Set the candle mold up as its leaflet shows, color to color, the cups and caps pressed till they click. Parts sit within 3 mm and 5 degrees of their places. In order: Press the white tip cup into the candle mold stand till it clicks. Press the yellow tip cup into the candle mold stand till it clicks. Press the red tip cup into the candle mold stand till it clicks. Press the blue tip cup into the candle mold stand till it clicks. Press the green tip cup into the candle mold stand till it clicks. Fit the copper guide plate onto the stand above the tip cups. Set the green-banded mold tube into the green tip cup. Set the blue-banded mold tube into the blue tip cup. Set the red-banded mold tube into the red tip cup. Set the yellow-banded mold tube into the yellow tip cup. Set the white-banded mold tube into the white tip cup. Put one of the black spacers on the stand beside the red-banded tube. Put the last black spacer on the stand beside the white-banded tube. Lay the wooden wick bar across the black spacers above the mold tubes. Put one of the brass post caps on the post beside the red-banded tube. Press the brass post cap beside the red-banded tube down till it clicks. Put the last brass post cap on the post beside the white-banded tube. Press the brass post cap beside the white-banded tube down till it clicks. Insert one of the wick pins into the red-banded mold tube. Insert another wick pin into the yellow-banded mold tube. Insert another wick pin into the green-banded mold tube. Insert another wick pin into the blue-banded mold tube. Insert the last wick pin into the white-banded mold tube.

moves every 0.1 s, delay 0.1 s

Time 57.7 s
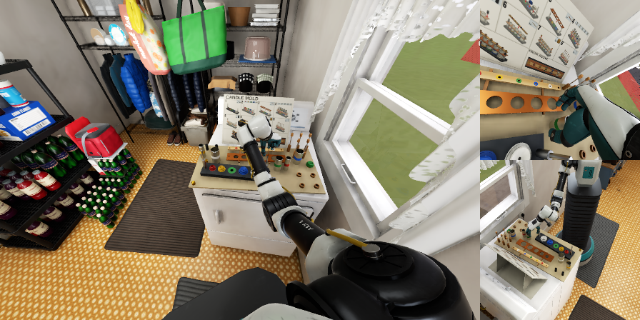C544 R536628402505600498561498579047t515516624i523578625m506578626r490540566l478539559e531614310 E474543

R556502510501512501500
R556503506501512501500
R557503503502513501500
R556504499502513501500
R557503496501513501500
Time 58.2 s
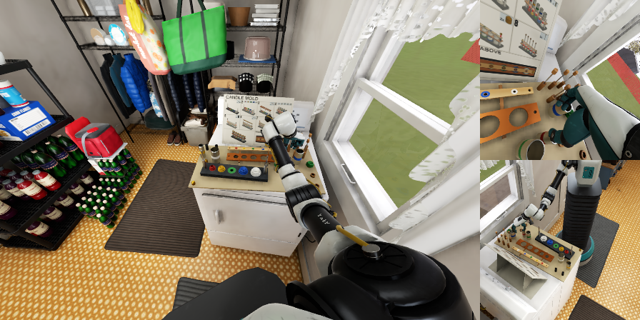C544 R565630406503600499577499564047t515516624i523578625m506578626r490541566l479540559e548609314 E474543

R556505492501513501500
R554509490501512501500
R544520490501510501500
R533528492501508500500
R517528495
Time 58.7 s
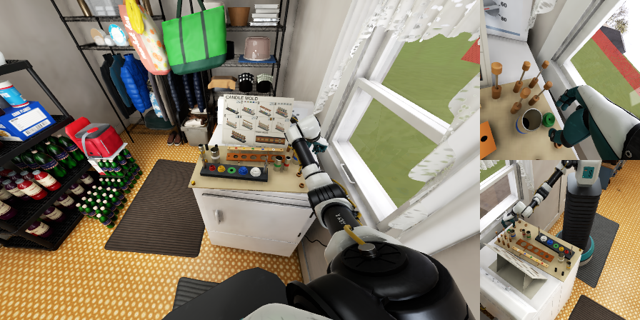C543 R591636403500600500588500547047t515516624i523578625m506578626r490541566l479540559e564605312 E474543

R505521497
R499512499
R499505499500500500500
hold
hold
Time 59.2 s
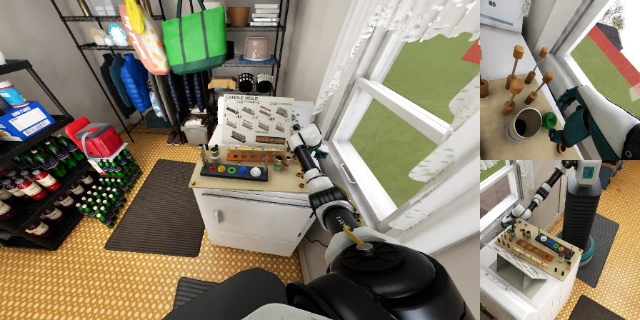C543 R595643403500600500590500545047t515516624i523578625m506578626r490541566l479540559e565607310 E474543

R500508498t501504500i500498500m500498499
R500515498t501514498i500493499m500493498r500500498l500500499
R499518498t501506500i500497500m500497500r500500499l500499500
R500513499t501515498i500492499m500492499r500500498l500500498
R500507499t499493501i500502500m501502501r500500501l501500501
hold
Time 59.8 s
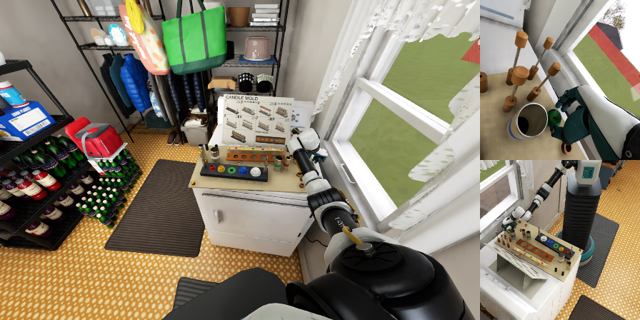C543 R595649402500600500590500545032t516526624i523573625m506573625r490540565l478539559e564608310 E474543

Rt499490501
Rt500495500m500502500
Rt500499500
Rt500513500i500489500m500488500
Rm500488500
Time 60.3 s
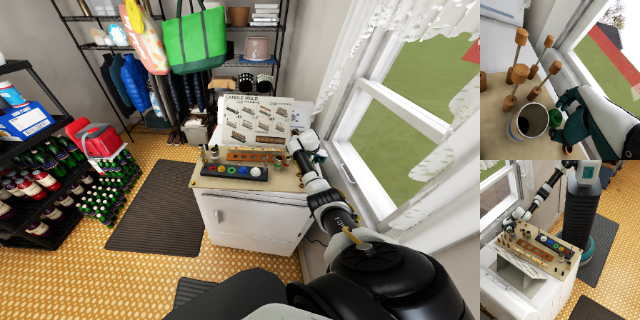C544 R595650402500600500590500545043t515517624i523575625m507575625r490541566l479539559e564608310 E474543

Rt500512500i500489500m500489500
Rt501504499i500500499m499498499
Rt502516495i499495498m499493496r500500498l500500498
Rt503528489i498489496m499487493r500500497
Rt503532487i498485496m499484493l501500497
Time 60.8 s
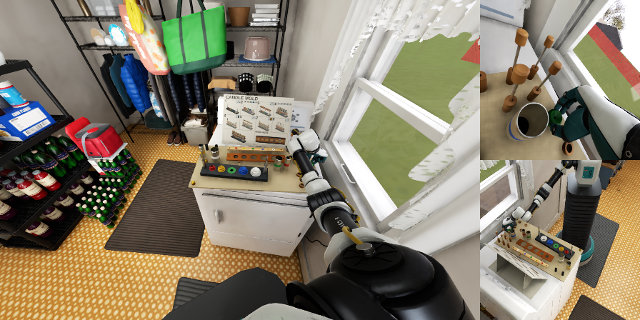C543 R595650402500600500590500545025t515527625i524567625m506567626r490541566l479539559e564608310 E474543

Ri498483495m499482492r500500497
R499492499m500481492r500500497l501501498
R499478499l500500498
R496462498r500500497l500500498
R489452496501498500500
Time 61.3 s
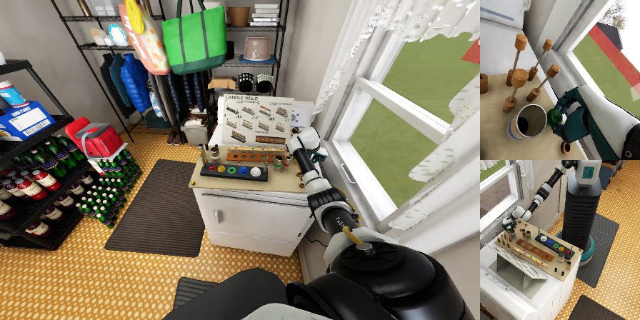C544 R594644402500600500590500545023t514529624i524567625m507568626r490540561l479540555e565606310 E474543

R477452495500495500500r500501497l500501498
R465459494500493500500
R455470493500492500500
R447481493500490500500t505529488m498480491r500501498l500501498
R444490493499490500500
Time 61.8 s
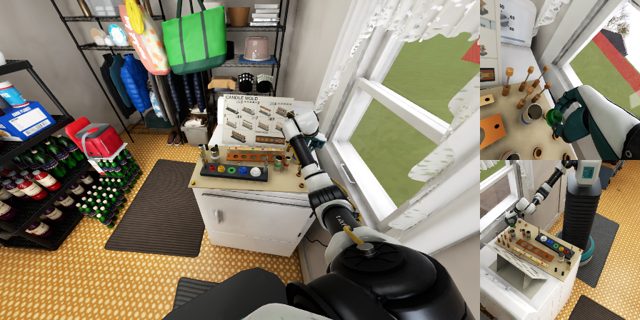C543 R581625401500600501585499552023t514529624i524567625m507568626r490541558l478541553e563607311 E474543

R443494493499489501500
R442496492500489501500r500501499
R443497492500489500500
R443496492500489500500
R443496492500489500500
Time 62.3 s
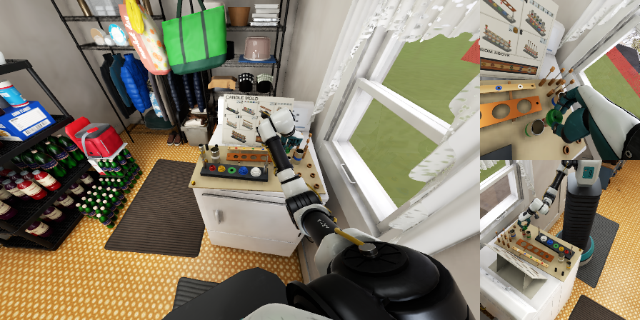C543 R552621397500600500574500568023t514529624i523567625m505568626r490542556l478541551e546613310 E474543

R442496492500489500500
R442497492500489500500
R443496492500489500500
R444497492500490500500
R443498492500490500500
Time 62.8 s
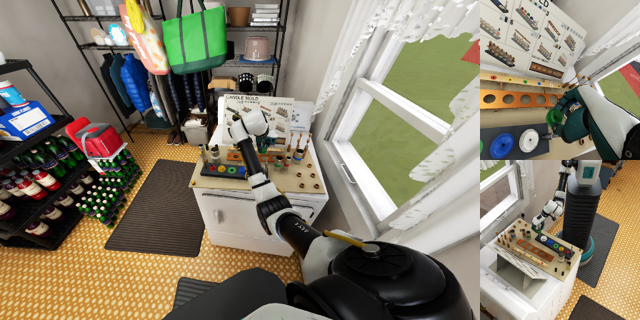C543 R523619394500600500559500581023t514529624i523567625m505567626r490543556l478541551e524615308 E474543

R443503492500489501500
R446513492500489501500
R453526494501491500500
R465538495500494500500
R478544497500496500500
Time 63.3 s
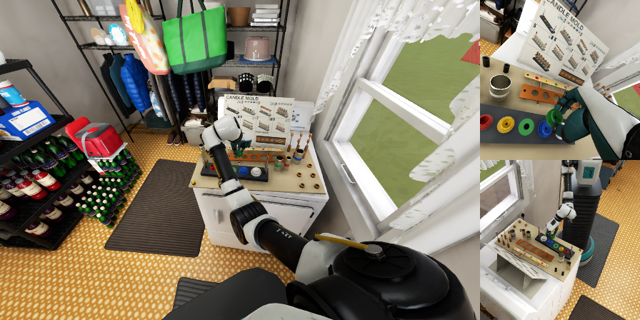C543 R496623391500600500544500590023t514529624i523567625m505567626r490543556l478541551e506614301 E474543

R489541498
R496531498
R499518498
hold
hold
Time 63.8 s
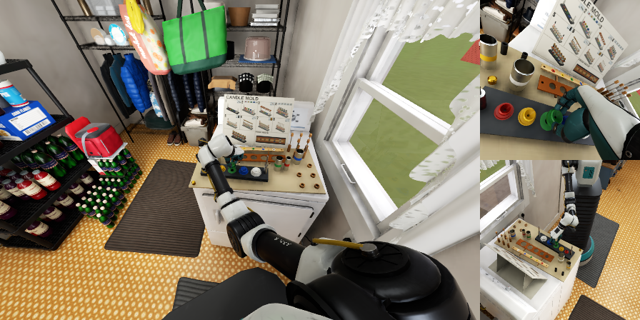C543 R490641390500600500540500591023t514529624i523567625m505567626r490543556l478541551e505618295 E474543

hold
R499502499502499500500
R499503498504499500500
R499505497505500500500
R499506497505500501500
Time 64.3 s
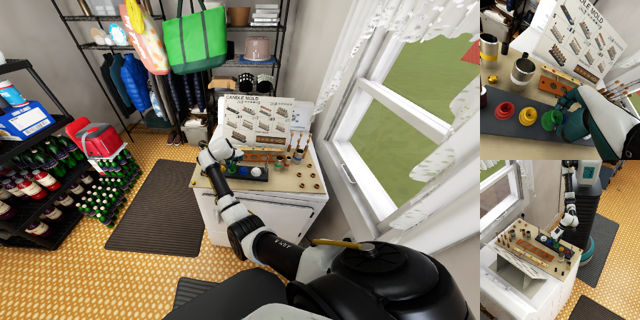C543 R490642390500600504540497592023t514529624i523567625m505567626r490543556l478541551e505619293 E474543

R500510497
R500514498502500500500
R500517499t504529489m500480490
R499517499
R499518499
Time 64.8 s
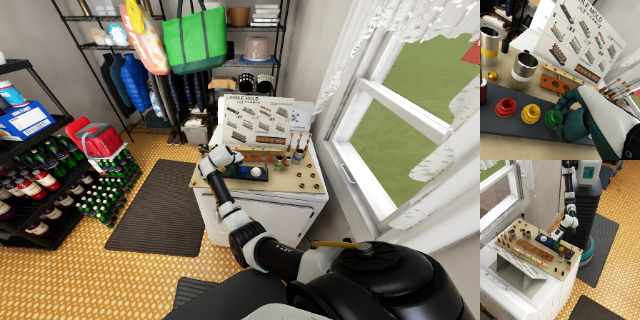C543 R490647390500600508540492591023t514529624i523566625m505567626r490543556l478541551e506622290 E474543

R499524499
R499524499t505532487i498485495m500483493
R499523499
R499516499
R499508499
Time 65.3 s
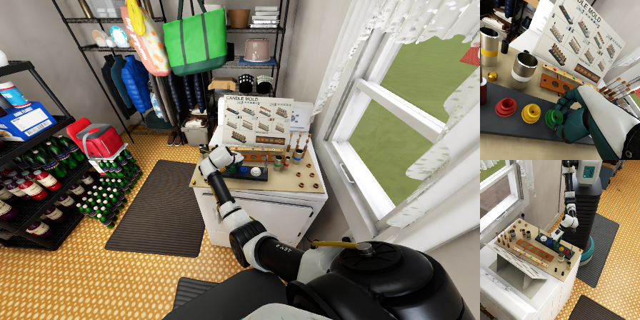C543 R490647392499600509540492591023t513529623i523567625m506568626r490543556l478541551e507621293 E474543

R499503499
R499499499
R499498499
hold
hold
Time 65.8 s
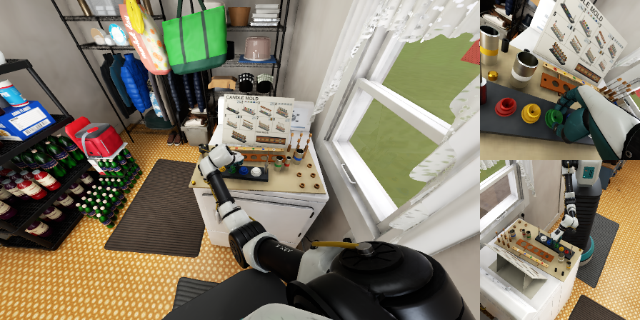C543 R490647389500600508540493591023t513529623i523567625m506568626r490543556l478541551e506621290 E474543

R499498499t502516496i499492498m500491497
R499497499t500499500i500499500m500500499
Rt500498500i500502500m500502500
R499495499t500496500i500504500m500505500
R501485500t501491500i500509500m500509500r500499502l500499501
R502477500500499500500t501491500i500507500m500507500r500497503l501497503
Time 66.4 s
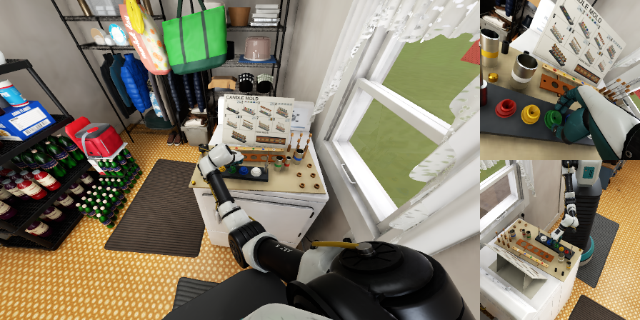C543 R490645390500600508540493591030t513526624i523570625m506571626r490543556l478541551e506621290 E474543

R502482500t501494500i500504500m500503499r500498506l501498505
Rr500499504
Rt501500501r500500503l500500502
Rr500500502l500500502
Rr500500502
Rr500500502
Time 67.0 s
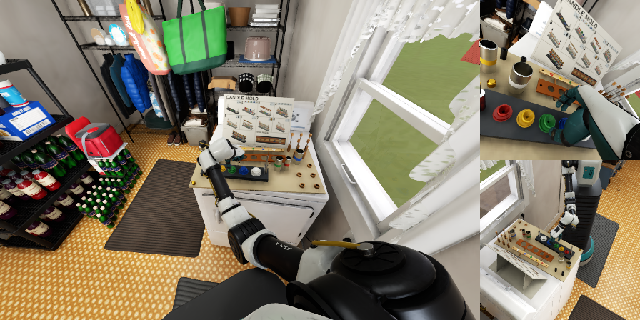C543 R490639390500600508539493592042t515518625i523576625m506575625r490540564l478539557e506620292 E474543

Rr500500502l500500502
Rr500500502
R499501499
Rl501500501
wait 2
R514493512499496499500t500488500i500511500m500512500
R529488525498491499500t500486500i500513500m500514500
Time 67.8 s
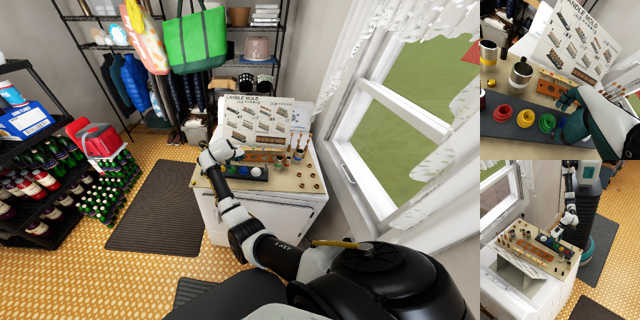C543 R490639390500600507539493592042t515518625i523576625m506575625r490540566l479539559e506620292 E474543

R540491534497488499500
R541502536497487500500
R540508536497487500500
R538511534498487500500
R534514530499489499500
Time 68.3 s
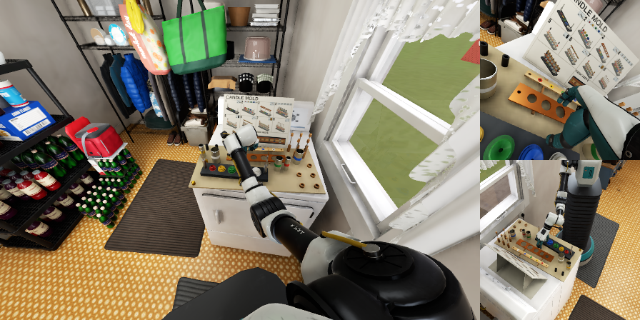C544 R510639408500600502518498598069t515505625i524588625m506589625r490540566l479539559e521615306 E474543

R529517525499491499500
R518519516499494500500
R508517507500497500500
R501511500
hold
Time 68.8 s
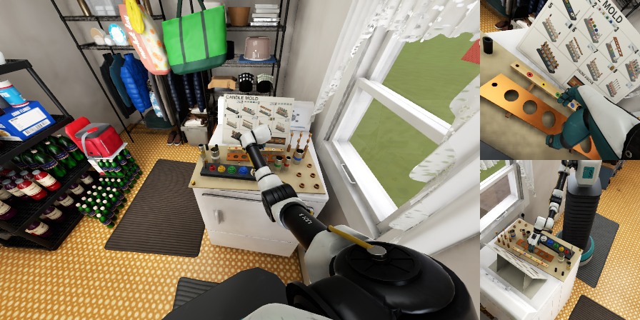C544 R521647418500600500506500600069t515504625i523588625m506589625r490540566l479539559e530608314 E474543

hold
hold
R499501499
hold
hold
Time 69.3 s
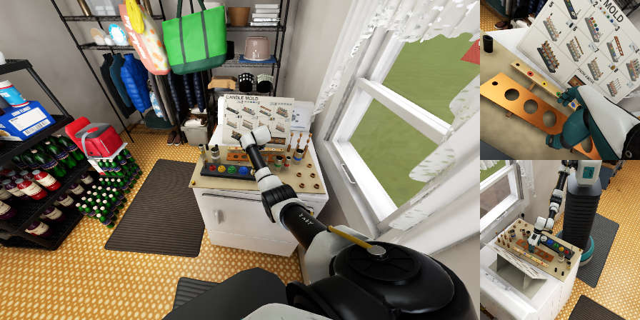C544 R521647418500600500506500600069t515504625i523588625m506589625r490540566l479539559e530609314 E474543

R499508499
R499516499
R499519498
R499513499
R499507499
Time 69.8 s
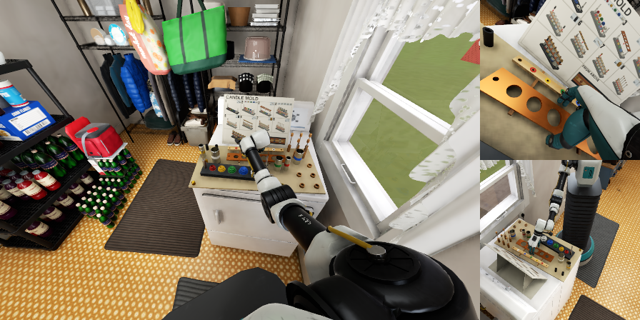C544 R520653418500600500506500600069t515504625i523588625m506589625r490540566l479539559e529609314 E474543

hold
hold
hold
Rt500511500i500488500m500488500
hold
Rt500510500i500488500m500488500
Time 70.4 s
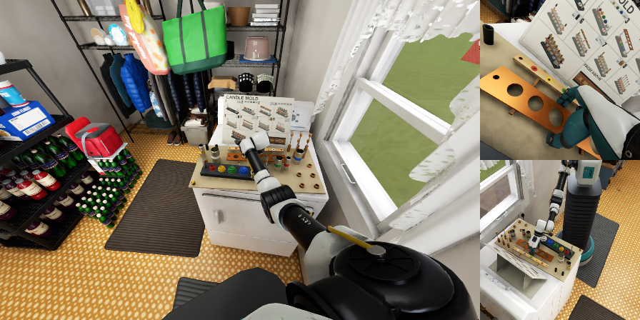C544 R520654418500600500506500600059t515509625i524582626m506583625r490540566l479539559e529609314 E474543

Ri500497500m500498500
Rt502525495i499488498m500490497r500500498l500501498
Rt504544488i498480496m500482494r500500497l500500497
Rt505548484i498476495m499478493
R500500499t505550482i498473493m499475492r500500497l501500498
Ri498472493m499474492r500500497l501501498
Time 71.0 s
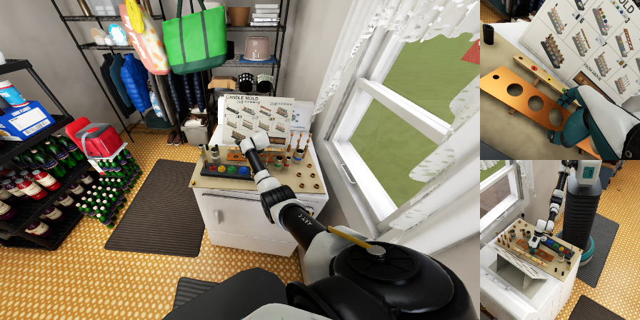C543 R520654418500600500506500600051t515513625i524579625m506580625r491540562l479539556e529609314 E474543

Rl501501498
Rr500500497l500500498
R499499499
R499495499r499501497l500500498
R499490499
R499482498
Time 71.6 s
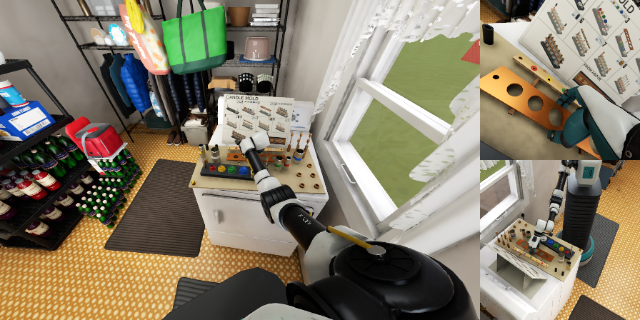C544 R520654417500600499506501600051t515513625i524579625m506579625r490540558l479540553e529609313 E474543

R499474498r500501499l500501499
R497466496
R494461494
R490458490r500501499l500501499
R485458485500501501500
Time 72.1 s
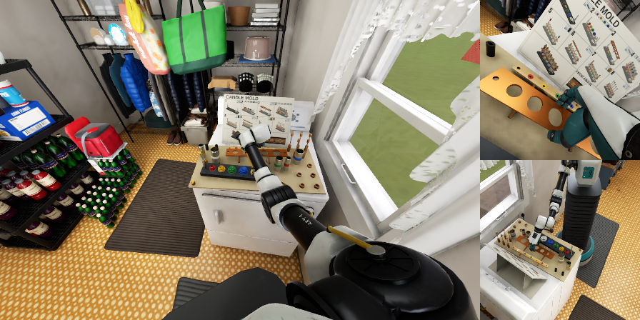C544 R519642416500600500506500600051t515513625i524579625m506579625r490541557l478541552e529609313 E474543

R479458479
R473459474500502500500
R467464469
R463469466500502500500
R463474465500502500500
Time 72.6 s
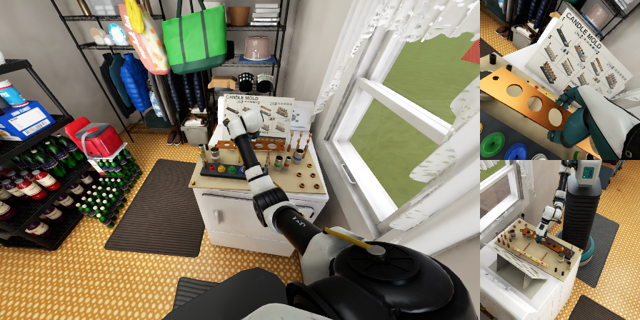C544 R508622406500600501509499600051t515513625i525579626m506579625r490542556l478542551e522610311 E474543

R465478467500502500500
R471487471499502500500
R477495477
R486503486t504549482i497473493m499475491r499501500
R494507494
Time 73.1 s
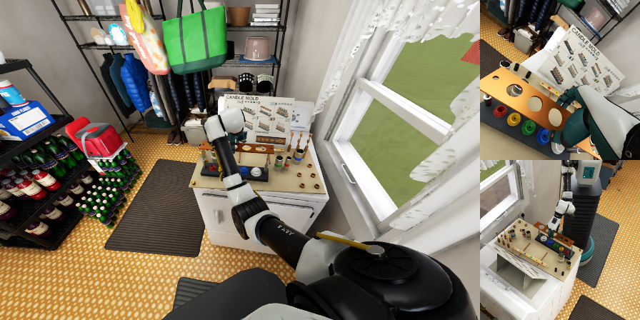C544 R493614391500600500512500599051t515513625i525579626m506579625r490542556l478542551e507612303 E474543

R499507498
hold
hold
hold
hold
hold
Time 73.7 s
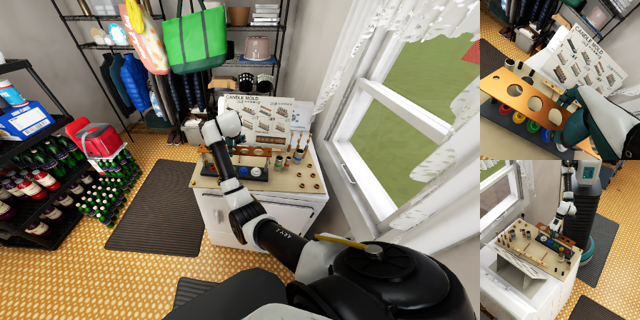C544 R491617390500600500512500599051t515513625i524579625m506579625r489543556l478542551e506613301 E474543

R499497498
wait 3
R499499499500501501500
R498501500499501502500
R499502500
R499503499500500501500
R500504498
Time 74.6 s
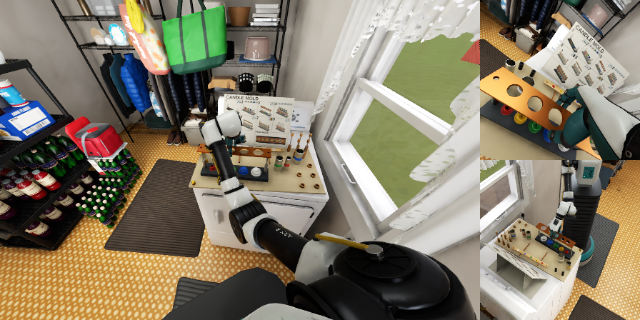C544 R491618390498600499513501599051t515513625i524579625m506579625r489543556l478542551e507613301 E474543

R499504498
R499505498
R499506498
R500504498
hold
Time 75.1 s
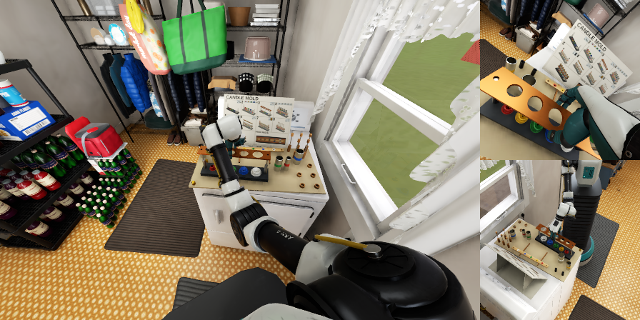C544 R491621390498600499513501599051t515513625i524579625m506579625r489543556l478542551e507615300 E474543

hold
hold
R499502499500500499500
R499507499
R499514498
